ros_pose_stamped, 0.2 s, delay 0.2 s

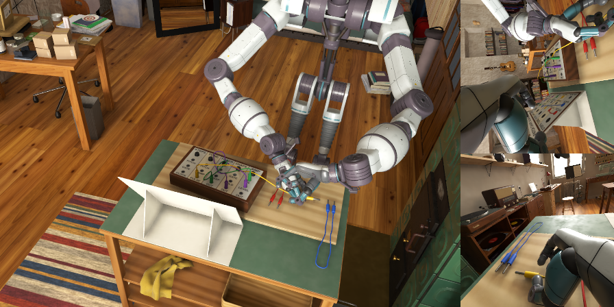R 669 107 831, -13 66 -74, 98 20 1, 12, tips 24 36 133, 26 81 135, 9 54 93. L 918 59 1060, 66 -53 -53, 63 78 0, 35, tips 23 -19 140, 23 -96 141, 9 -54 92. Base. Camera 1869 211 2044, -71 -26 -66, -38 92 4
right_pose: {position: {x: 0.6694, y: 0.1066, z: 0.8315}, orientation: {x: -0.590, y: -0.723, z: -0.230, w: 0.277}}
right_gripper: {position: 0.0117}
right_thumb: {thumb_x: 0.0243, thumb_y: 0.0357, thumb_z: 0.1331}
right_index: {index_x: 0.0261, index_y: 0.0812, index_z: 0.1351}
right_middle: {middle_x: 0.0088, middle_y: 0.0543, middle_z: 0.0932}
left_pose: {position: {x: 0.9179, y: 0.0588, z: 1.0602}, orientation: {x: 0.289, y: 0.824, z: -0.163, w: 0.459}}
left_gripper: {position: 0.0352}
left_thumb: {thumb_x: 0.0230, thumb_y: -0.0195, thumb_z: 0.1397}
left_index: {index_x: 0.0230, index_y: -0.0962, index_z: 0.1415}
left_middle: {middle_x: 0.0088, middle_y: -0.0540, middle_z: 0.0924}
base: {forward: 0.0000, left: 0.0000, turn_left: 0.000}

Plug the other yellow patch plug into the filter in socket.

right_pose: {position: {x: 0.6674, y: 0.1153, z: 0.8255}, orientation: {x: -0.594, y: -0.719, z: -0.231, w: 0.276}}
right_thumb: {thumb_x: 0.0241, thumb_y: 0.0356, thumb_z: 0.1331}
right_index: {index_x: 0.0261, index_y: 0.0806, index_z: 0.1352}
right_middle: {middle_x: 0.0087, middle_y: 0.0550, middle_z: 0.0927}
left_pose: {position: {x: 0.9178, y: 0.0587, z: 1.0599}, orientation: {x: 0.289, y: 0.824, z: -0.163, w: 0.459}}
left_gripper: {position: 0.0353}
left_index: {index_x: 0.0232, index_y: -0.0959, index_z: 0.1408}
left_middle: {middle_x: 0.0088, middle_y: -0.0541, middle_z: 0.0921}
base: {forward: -0.0001, left: -0.0001, turn_left: 0.000}
